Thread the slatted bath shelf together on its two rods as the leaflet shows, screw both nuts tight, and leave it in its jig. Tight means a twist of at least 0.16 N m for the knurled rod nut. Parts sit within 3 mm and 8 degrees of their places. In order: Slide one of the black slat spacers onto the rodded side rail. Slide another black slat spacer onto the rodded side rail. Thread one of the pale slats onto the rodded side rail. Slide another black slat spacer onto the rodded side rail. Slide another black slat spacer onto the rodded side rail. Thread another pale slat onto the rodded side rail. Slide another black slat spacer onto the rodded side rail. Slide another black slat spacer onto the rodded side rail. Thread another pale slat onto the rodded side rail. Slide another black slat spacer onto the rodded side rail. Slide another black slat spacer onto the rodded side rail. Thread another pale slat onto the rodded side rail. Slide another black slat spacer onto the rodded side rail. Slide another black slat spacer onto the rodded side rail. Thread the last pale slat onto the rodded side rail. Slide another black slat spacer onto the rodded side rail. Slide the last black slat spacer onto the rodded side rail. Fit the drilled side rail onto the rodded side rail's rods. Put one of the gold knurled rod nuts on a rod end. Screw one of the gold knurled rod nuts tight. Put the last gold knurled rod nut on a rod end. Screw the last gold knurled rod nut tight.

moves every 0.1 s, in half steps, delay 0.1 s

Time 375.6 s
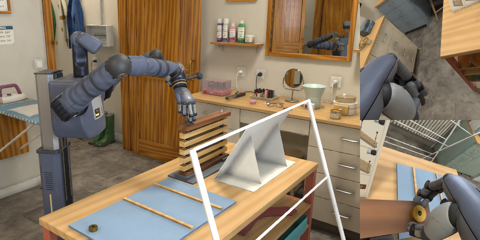C515 R509604642500600499549500413033t515523624i524571626m507570625r490541566l478540559e441544607 L494600791503600499402503518000t521456580i517453624m506456574r490460566l478461560e406584836

R498498499503396499500l501499501
R498500499500388500500e445532408
R498502499500386500500
R498500499501390498500
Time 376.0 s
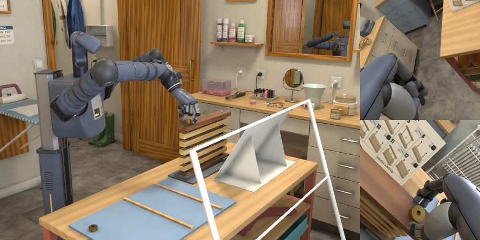C515 R508604642499600499597501474033t515523624i524571626m507570625r490540566l479539560e430550589 L494600791503600499402503518000t521456580i517453624m506456574r490460566l478461560e406584836

R498500499501398498500e468554440
R499500497500404500500
R501498498502406501500
R502500501502406501500e519586479
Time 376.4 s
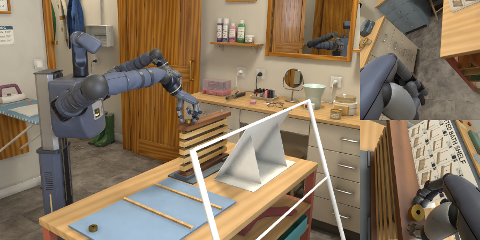C515 R508603642500600499585501552033t515523624i524571626m507570625r490540566l479539560e426561579 L494600791503600499402503518000t521456580i517453624m506456574r490460566l478461560e406584836

R503500499502404501500e542606495
R502504497502398501500e554588518
R501504498502392501500t500505500i500494500m500495500
R500502500500396500500
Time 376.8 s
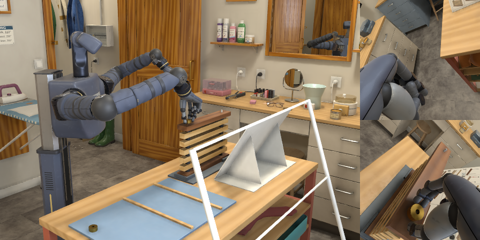C515 R508604642500600500536500593031t515523624i524570626m507569625r490540566l479539560e437578582 L494600791503600500402503518000t521456580i517453624m506456574r490460566l478461560e406585836

R499498502500406500500t500505500i500494500m500495500
R499500502500426500500t500505500i500499499m500495500
R500500500500448500500t500504500m499500500
R498502499500474500500t500505499i499496499m500499499r500500499
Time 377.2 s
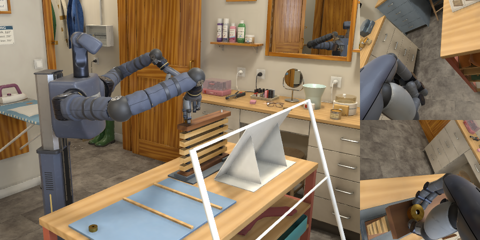C515 R508604642500600501482500598023t516527625i524566625m506565626r490540566l479539560e447580593 L494600791503600499402503518000t521456580i517453624m506456574r490460566l478461560e406585836

R498500499499496502500t500509497i499492499m500496498r500500497l500500498
R498500499499520502500t500509497l501500497
R498500499498542499500t500510497m500494498r500500497e470496464
R498500499498566499500t501510497r500500497l501501497 Le497496501
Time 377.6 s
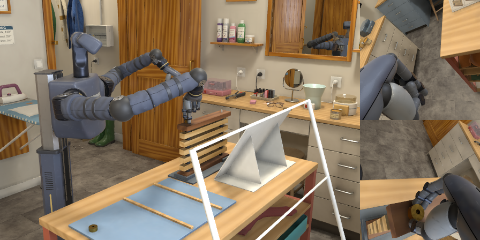C515 R508604642500600500493500600021t514528624i524564626m507564625r490540564l479539557e445580590 L494601791503600499402503518000t521456580i517453624m506456574r490460566l478461560e406585836

R499500497500586500500m500496499r500500497
R499500497501598498500t503512497i499494498m499495498r500500497l500500498
R498500499501604498500t504514497i499492498m499494498r500500497l500500498
R500500500501604498500m499493498l500500498
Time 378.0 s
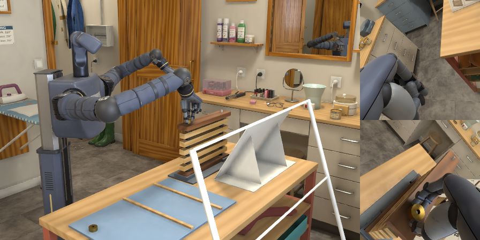C515 R508604642500600499557501582020t514529624i524564626m506564625r490540560l479539554e433577579 L494600791503600499402503518000t521456580i517453624m506456574r490460566l478461560e406584836

R500498500501602498500r500501497l500501498e467458485
R499500502501600498500t503514496m500494498l500501498
R499500502500600500500t503514496
R501500503500602500500
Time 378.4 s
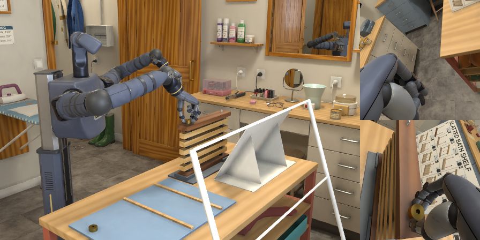C515 R508604642500600500597500523020t514529624i525564626m506564625r490540557l478541552e430569578 L494600791503600499402503518000t521456580i517453624m506456574r490460566l478461560e406585836

R501500503500610500500i498491497r500501499l500501499
R501500503500616500500e551454564
R501500503500618500500
R501500503499614502500t504514496r500502499e558462587
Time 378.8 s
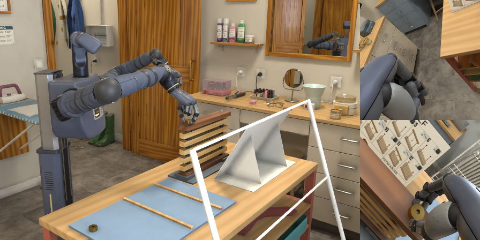C515 R508604642500600501583500444020t514528624i525564625m506563625r490541556l478542551e439561590 L494600791503600500402503518000t521456580i517453624m506456574r490460566l478461560e406584836

R501500503499606502500e546452592
R501500503499594502500t503510498i499495499m500497499r500501500e530440592
R502500501499572502500t501502500i500499500m500499500r500499500e516446579
R502500501499550502500t500499500i500501500m500501500e510462559
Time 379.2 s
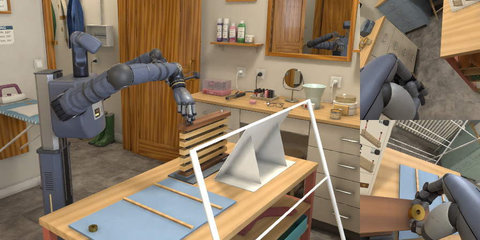C515 R508604642501600500530500405021t514528624i525564626m506564625r490542556l478542551e445550608 L494600791503600500402503518000t521456580i517453624m506456574r490460566l478461560e406584836

R502500501499526502500t500498500i500503500m500502500r500499500
Rt500497500i500504500m500503500
Rt500495500i500506500m500505500r500499501l500500501
Rt501497500m500505500r500499502l500499504
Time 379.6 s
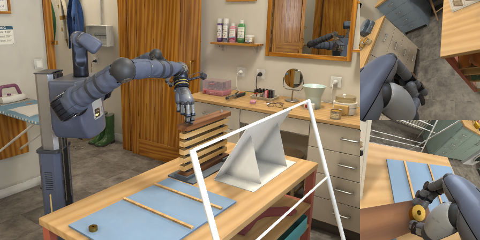C515 R508604642500600500519500402028t514525624i525568626m506568625r491541556l478542551e446548612 L494600791503600500402503518000t521456580i517453624m506456574r490460566l478461560e406584836

Ri499503500r500499506l500499503
Rl501498505
Rl500500503
Rm501500500r500500502l500500503
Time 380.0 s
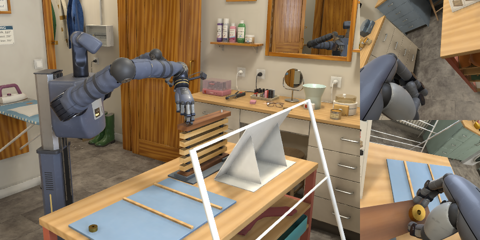C515 R508604642500600500519500402033t514523624i524571626m506571625r491540562l478540556e446548612 L494600791503600499402503518000t521456580i517453624m506456574r490460566l478461560e406584836

Rr500500502l500500502
R498500499500498500500
R498500499500484500500r500500502
R500498500500464500500r500500502l500500501
R500498500501438498500e469496454
